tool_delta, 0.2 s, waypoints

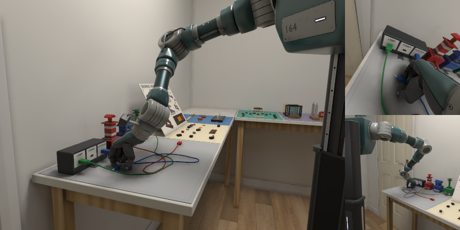R -167 286 675, -11 98 -15, -81 0 58, 6, tips 17 31 106, 18 62 108, 7 43 74, -10 40 66, -22 40 59. Base. Camera 281, 0 15 99, 100 -1 0

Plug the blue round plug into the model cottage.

R499500501500500500496t500501500i500495500m500500500r500500500l500500500
